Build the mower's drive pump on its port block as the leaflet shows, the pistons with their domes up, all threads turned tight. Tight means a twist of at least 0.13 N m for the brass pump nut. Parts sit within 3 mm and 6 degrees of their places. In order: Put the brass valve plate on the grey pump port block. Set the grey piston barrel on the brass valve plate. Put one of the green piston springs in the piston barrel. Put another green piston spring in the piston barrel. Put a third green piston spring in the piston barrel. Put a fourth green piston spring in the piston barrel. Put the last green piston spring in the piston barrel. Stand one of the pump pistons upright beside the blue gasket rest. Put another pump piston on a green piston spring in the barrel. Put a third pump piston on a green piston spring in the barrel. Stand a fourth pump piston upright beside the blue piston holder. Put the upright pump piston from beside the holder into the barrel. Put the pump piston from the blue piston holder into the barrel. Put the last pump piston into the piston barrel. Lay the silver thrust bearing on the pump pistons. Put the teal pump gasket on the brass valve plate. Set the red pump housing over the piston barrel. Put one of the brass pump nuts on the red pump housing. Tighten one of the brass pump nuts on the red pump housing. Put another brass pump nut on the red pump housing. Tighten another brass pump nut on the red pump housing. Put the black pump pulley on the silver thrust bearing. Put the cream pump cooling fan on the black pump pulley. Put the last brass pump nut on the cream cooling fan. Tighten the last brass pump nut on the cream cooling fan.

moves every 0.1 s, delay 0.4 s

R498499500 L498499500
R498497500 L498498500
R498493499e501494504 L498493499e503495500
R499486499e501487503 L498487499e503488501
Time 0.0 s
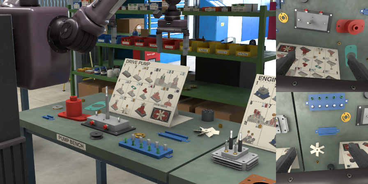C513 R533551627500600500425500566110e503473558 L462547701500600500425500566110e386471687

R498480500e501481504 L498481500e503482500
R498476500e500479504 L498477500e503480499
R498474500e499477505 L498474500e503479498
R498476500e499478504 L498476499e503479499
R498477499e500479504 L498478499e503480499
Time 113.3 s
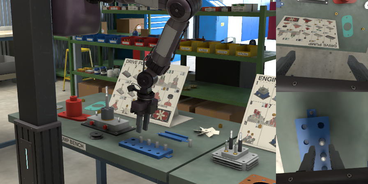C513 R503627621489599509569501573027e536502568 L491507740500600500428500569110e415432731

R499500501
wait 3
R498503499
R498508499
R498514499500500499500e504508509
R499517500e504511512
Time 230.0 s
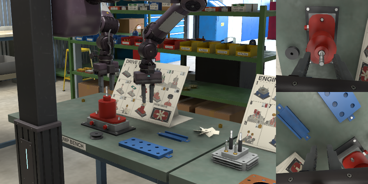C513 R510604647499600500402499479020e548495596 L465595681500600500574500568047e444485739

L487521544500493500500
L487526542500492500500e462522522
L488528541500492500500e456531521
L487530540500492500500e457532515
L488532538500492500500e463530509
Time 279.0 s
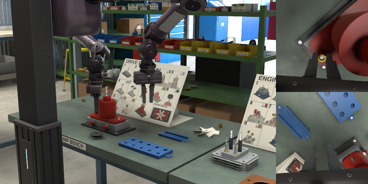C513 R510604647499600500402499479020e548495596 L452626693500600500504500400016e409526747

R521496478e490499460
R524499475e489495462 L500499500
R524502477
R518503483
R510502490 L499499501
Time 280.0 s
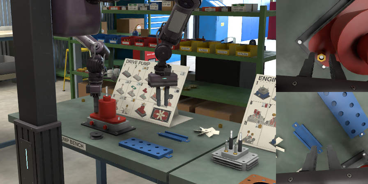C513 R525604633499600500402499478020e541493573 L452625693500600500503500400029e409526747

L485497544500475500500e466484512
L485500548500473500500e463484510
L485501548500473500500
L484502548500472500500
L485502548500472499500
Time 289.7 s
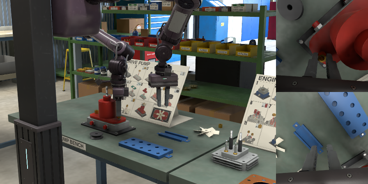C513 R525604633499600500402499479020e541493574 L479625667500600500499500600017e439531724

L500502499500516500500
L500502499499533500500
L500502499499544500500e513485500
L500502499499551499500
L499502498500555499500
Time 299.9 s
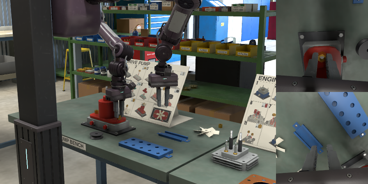C513 R525604633499600500402499479020e541493574 L479626667500600500412500453016e449518723

hold
hold
hold
hold
hold
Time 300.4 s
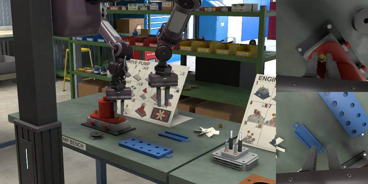C513 R525604633499600500402499479020e541493573 L479626667500600500400500495017e450517722

L498499501500497500500
L498499500500485500500
L498499500500471500500
L499499500500459500500
L499499500500452500500
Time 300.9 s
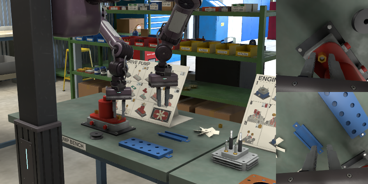C513 R525604633499600500402499479020e541493574 L479626667500600500400500492026e450517723

L498500500500449500500
L498500501501448499500
L499500500501449500500
L499500499500449500500
L498500500500449500500
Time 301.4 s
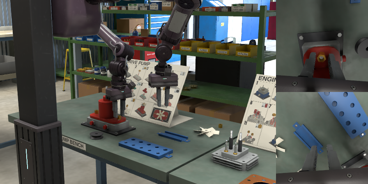C513 R525604633499600500402499479020e541493574 L479626667499600499434499425026e444525724

L498499500501449500500
L499499500501449500500
L499500500500448500500
L499500500500448500500
L498500500501449500500
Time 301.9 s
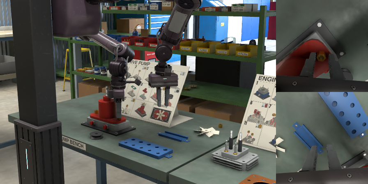C513 R525604633499600500402499479020e541493574 L479626667499600500525500403026e436535723

L498500500501449500500
L499499500501449500500
L499499500501449500500e493507494
L499500499500449500500e490510491
L499500499500449499500
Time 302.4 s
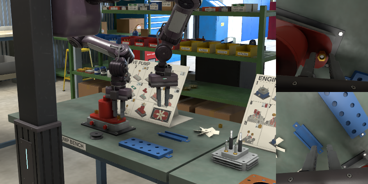C513 R525604633499600500402499479020e541493574 L479626667499600500594501467026e429543720

L498500500501449500500
L498499500501449500500
L499499500500449500500
L499500500500449500500
L499500500500449500500
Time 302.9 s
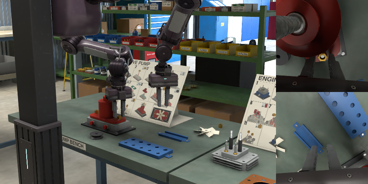C513 R525604633499600500402499479020e541493574 L479626667500600500580500560026e422549714

L499499500501449500500
L498499500501450500500
L498500499500456500500
L499500499500464499500e485510477
L499499500500479499500
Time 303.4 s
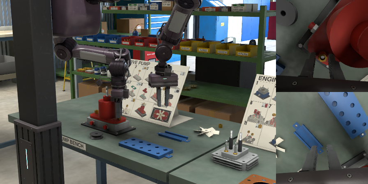C513 R525604633499600500402499479020e541493574 L479626667499600500495500600026e415555706

L498499500500493500500
hold
hold
hold
hold
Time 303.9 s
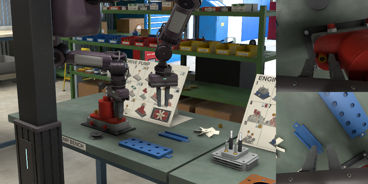C513 R525604633500600500402499479020e541493574 L479626667500600500445500583026e409559697

L498499500
hold
L498500500
hold
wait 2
L499499500500500500474
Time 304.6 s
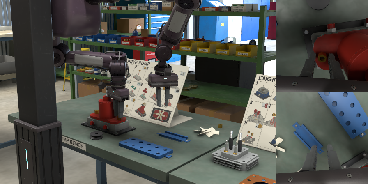C513 R525604633499600500402499479020e541493574 L479626667499600500445500583026e409559697

hold
hold
hold
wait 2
L498499500500508500500e500499501
L499499500500524499500
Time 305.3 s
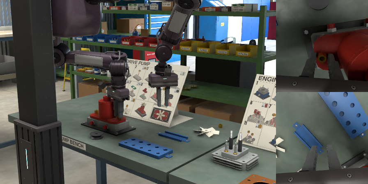C513 R525604633499600500402499479020e541493574 L479626667499600500445500584017e409559697

L499499500500538499500
L499499500500547500500
L499499499500552500500
L499499499500553500500
L499499499499553500500
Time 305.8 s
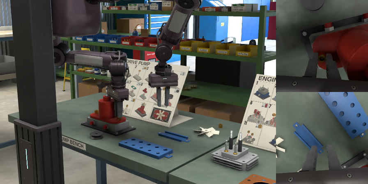C513 R525604633499600500402499479020e541493574 L479626667500600500467500594016e411558701

L499499499499554500500
L499499498499554500500
L498499498499553500500
L498499498499553500500
L498499498499554500500
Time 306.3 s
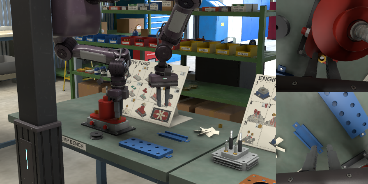C513 R525604633499600500402499479020e541493574 L479626668499600500560500580016e419552711

L498499497499554500500
L497499497499553500500
L497499497499553500500
L497499497499554500500
L496499498499554501500
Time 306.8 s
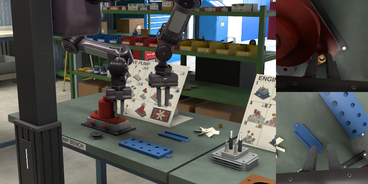C513 R525605633499600500402499479020e541493574 L479626668500600501600500491016e426545718

L496499498499553501500
L496499498500554501500
L496499498500554501500
L496499499499553501500
L496499499499553501500
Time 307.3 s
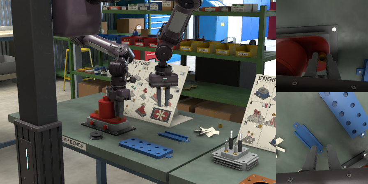C513 R525605633499600500402499479020e541493574 L479626668500600500545500411016e434537723

L496499499500554500500
L496499500500554500500e512486500
L496499500500550501500
L496499500500543501500
L497499501500530501510
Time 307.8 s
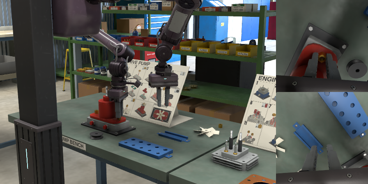C513 R525604633499600500402499479020e541493574 L479626667500600500447500415016e442527724

L497499501500514501500
hold
hold
hold
hold
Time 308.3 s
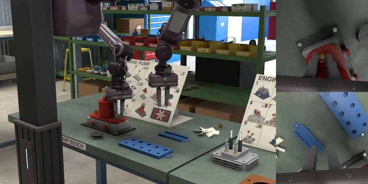C513 R525604633499600500402499479020e541493574 L479626667500600500403500474016e446521724

hold
L499499499500500499500
L499499500500492499500
L499499501500477500500
L498499500500464500500
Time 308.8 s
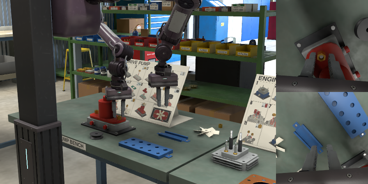C513 R525604633499600500402499479020e541493574 L479626667499600500403499475026e446521724

L498499499501455500500
L499500500501450500500
L499500500500449500500
L498500500500449500500
L498500500501449500500
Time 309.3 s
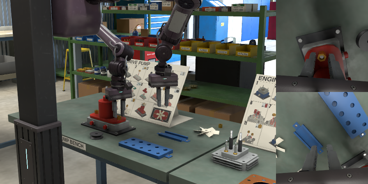C513 R525604633499600500402499479020e541493574 L479626667500600500421500439026e442526724

L499499500501449499500
L499499500501449499500
L499500500500449500500
L499500500500449500500
L498500500500449500500
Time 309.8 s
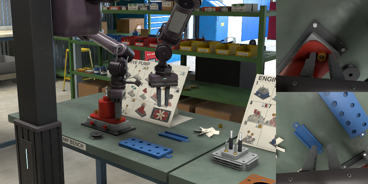C513 R525604633499600500402499479020e541493574 L479626667499600500506500400026e435536723

L499499499500449500500
L498499500501449500500
L498500500501449500500e494507494
L499500500500449500500
L500499500500449500500
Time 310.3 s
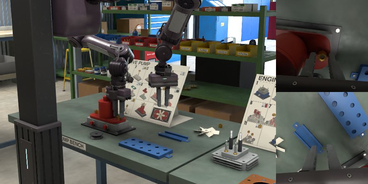C513 R525604633499600500402499479020e541493574 L479626667500600500586500449026e427544720

L498500500500449500500
L498500499501449500500
L498500499501449500500
L499499499500449500500
L499499500500448500500
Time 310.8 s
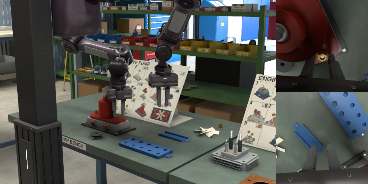C513 R525604633499600500402499479020e541493574 L479626667500600500590501543026e422549715

L499499500501449500500
L499500500501449500500e485512476
L499500499500449499500e478515467
L499500499500453499500e472514463
L498499500501459500500e473510468
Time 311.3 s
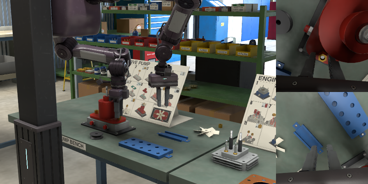C513 R525604633499600500402499479020e541493574 L479626667499600500515500599026e415555706

L498499501501471500500
L499499501500487499500
hold
hold
hold
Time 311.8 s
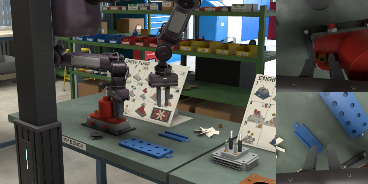C513 R525604633500600500402500479020e541493574 L478626667499600500434499575026e402561690

L499499499500500500474
hold
hold
hold
hold
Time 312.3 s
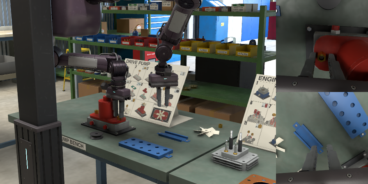C513 R525605633499600500402499479020e541493574 L479626667500600500430500571026e402561690

hold
hold
hold
L499500500500508500500
L498500500500522500500e503500502
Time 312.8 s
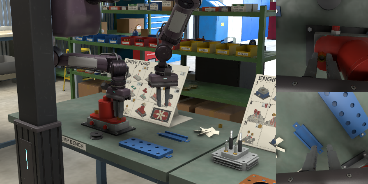C513 R525604633499600500402499479020e541493574 L479626667500600500430500571016e402561690

L499500500500535500500e501500501
L499500500500545500500e500500500
L499500500500549500500e502500501
L499500500500550500500e502500501
L499500499500550500500e501500500
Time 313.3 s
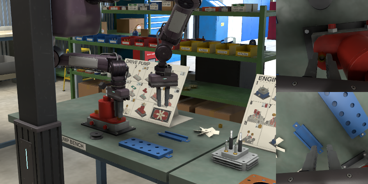C513 R525604633499600500402499479020e541493574 L479626667499600500455500589016e402561690

L499500499499550500500e502500501
L499500499499550500500e502500502
L499500498499550499500e501500501
L499500498499550500500e500501500
L498500498499551500500e502500500
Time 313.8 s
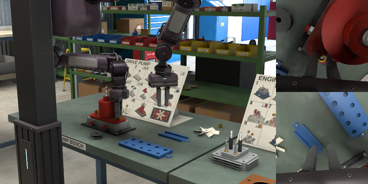C513 R525604633499600500402499479020e541493574 L479626668499600500545500589016e402561691

L498500498499551500500e502500501
L498500498499550500500e501500499
L498500498499550500500e502500500
L497500498499551500500e501500500
L497500498499551500500e500500498
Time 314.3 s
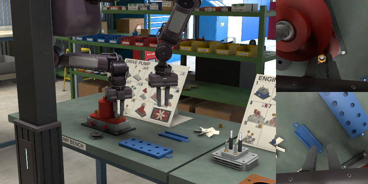C513 R525605633499600500402499479020e541493574 L479626668500600501599500514016e403561691

L497500498499550500500e501500498
L497500498499550500500e502500499
L496500498499550500500e501500499
L496500498499550500500e500500497
L496500498499551500500e501500498
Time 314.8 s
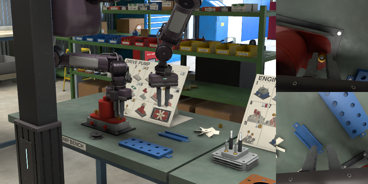C513 R525605633499600500402499479020e541493574 L479626668500600501569500427016e403561692

L496500499500547501500e502499498
L496500499500541501500e501499498
L496500499499529501500e501500497
L496500499499514501500e501501497
L496500500500505500500e502501498
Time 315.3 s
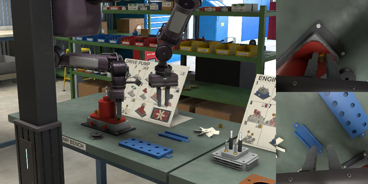C513 R525604633499600500402499479020e541493574 L479626667500600500483501402016e403561692

Le502501499
hold
L496500499500501501513
hold
hold
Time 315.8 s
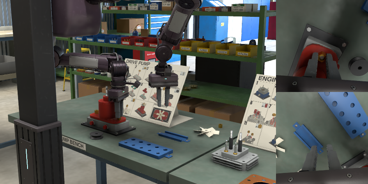C513 R525605633499600500402499479020e541493574 L479626667500600500458500409016e403561691

hold
L496500500500501500500
hold
Le506498503
L500499500e514496510
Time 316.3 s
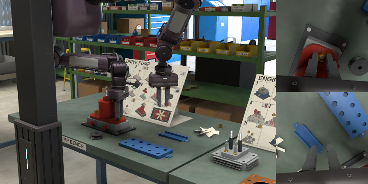C513 R525604633499600500402499479020e541493574 L479626667500600500458500409029e403561691

Le519494518
Le521492523
Le521489526
Le521487528
Le522484528
